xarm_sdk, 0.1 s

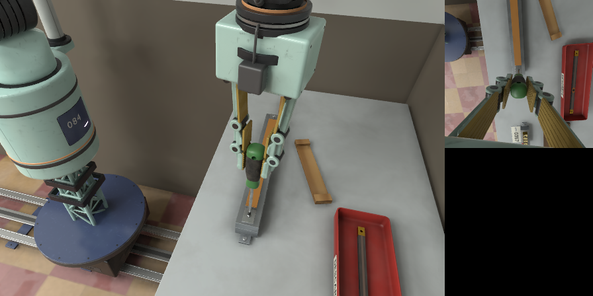R 769 -258 218, -1 -1 -100, 98 -21 -1, 32. Camera 815 -641 600, -20 70 -68, 96 27 -1
arm.set_servo_cartesian([769.0, -258.0, 217.9, -179.5, 0.4, 78.2])
arm.set_gripper_position(154)

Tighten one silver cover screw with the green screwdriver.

arm.set_servo_cartesian([768.8, -258.0, 213.9, -180.0, 0.2, 72.9])
arm.set_gripper_position(0)
